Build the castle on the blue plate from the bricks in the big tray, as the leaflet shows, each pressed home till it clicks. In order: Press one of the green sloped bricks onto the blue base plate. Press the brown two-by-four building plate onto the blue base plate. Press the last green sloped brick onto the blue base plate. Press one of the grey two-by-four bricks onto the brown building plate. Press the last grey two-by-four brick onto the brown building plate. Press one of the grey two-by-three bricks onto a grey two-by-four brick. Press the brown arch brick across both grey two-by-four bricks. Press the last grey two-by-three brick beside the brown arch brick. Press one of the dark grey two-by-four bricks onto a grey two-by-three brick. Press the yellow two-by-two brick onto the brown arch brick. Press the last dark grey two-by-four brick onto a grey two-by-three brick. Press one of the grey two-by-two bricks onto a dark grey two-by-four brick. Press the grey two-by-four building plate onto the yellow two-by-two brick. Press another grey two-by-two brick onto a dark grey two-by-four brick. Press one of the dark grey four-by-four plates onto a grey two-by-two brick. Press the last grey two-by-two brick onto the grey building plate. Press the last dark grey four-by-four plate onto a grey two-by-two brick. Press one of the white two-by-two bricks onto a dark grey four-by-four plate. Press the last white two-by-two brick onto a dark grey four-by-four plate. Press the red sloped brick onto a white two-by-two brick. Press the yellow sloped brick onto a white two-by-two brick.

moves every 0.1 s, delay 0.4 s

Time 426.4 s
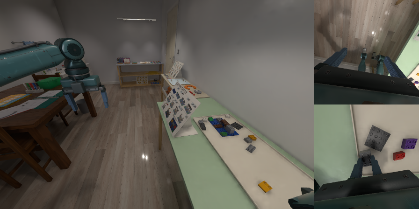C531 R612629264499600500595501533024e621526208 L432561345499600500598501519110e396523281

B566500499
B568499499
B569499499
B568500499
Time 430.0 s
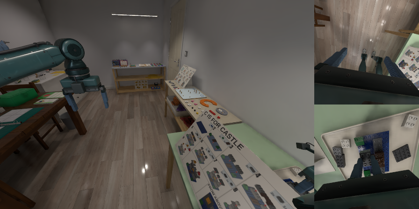C531 R640621300500600500598500518024e632536232 L432561344499600500598501519110e396523281

R500505500
hold
R500501500
hold
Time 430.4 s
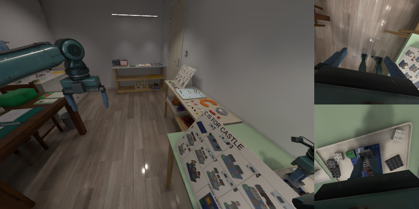C531 R647625309499600499599501515024e634539242 L432561344499600500598501519110e396523281

hold
hold
hold
hold
hold
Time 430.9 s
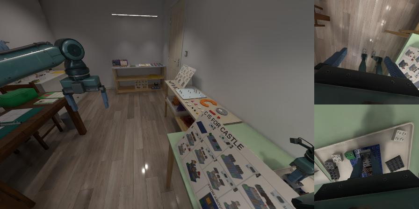C531 R647627309500600499599500515024e634539243 L432561344499600500598501519110e396523281

R500500499
R500500498
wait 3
R503503493
R505505486501500501500
R504505489
R502504496
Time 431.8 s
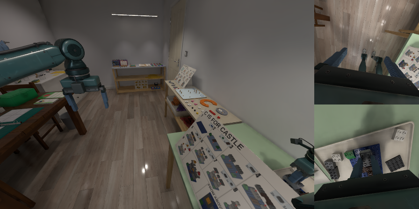C531 R647627309500600499599500515024e634539243 L432561344499600500598501519110e396523281

R500504499
R500503499
hold
hold
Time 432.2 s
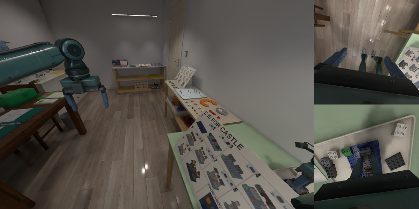C531 R648629305499600501599501515024e633538240 L432561344499600500598501519110e396523281

hold
hold
hold
R500505500
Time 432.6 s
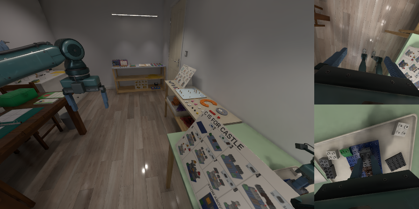C531 R649630304499600501599501515024e633538240 L432561344499600500598501519110e396523281

R500509500
R500511499
R500513499
R500511499
R500510499
R500506499
R500501499e500503498
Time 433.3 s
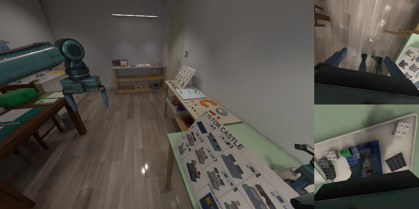C531 R649631305499600501599501514024e634538241 L432561345500600500598500519110e396523281

hold
R500500499
hold
R500500500
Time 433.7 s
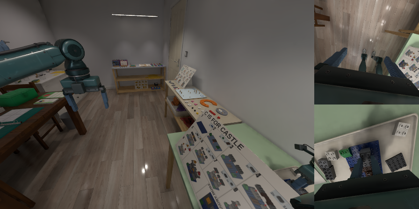C531 R649631305499600501599501514024e634538241 L432561344500600500598500519110e396523281

R500500500500501500522
hold
hold
hold
